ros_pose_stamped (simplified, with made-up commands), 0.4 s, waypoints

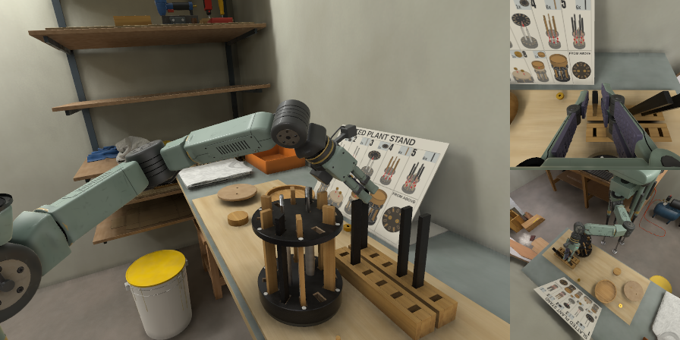R 915 67 1007, 70 7 -71, 10 -99 0, 21. Base. Camera 532 -452 1272, 24 92 -31, 95 -28 -9
pose: {position: {x: 0.9151, y: 0.0666, z: 1.0066}, orientation: {x: -0.923, y: -0.047, z: -0.382, w: 0.019}}
gripper: {position: 0.0210}
base: {forward: 0.0000, left: 0.0000, turn_left: 0.000}

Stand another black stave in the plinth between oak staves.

pose: {position: {x: 0.9153, y: 0.0666, z: 1.0048}, orientation: {x: -0.923, y: -0.048, z: -0.381, w: 0.019}}
gripper: {position: 0.0001}
base: {forward: 0.0000, left: -0.0001, turn_left: 0.000}
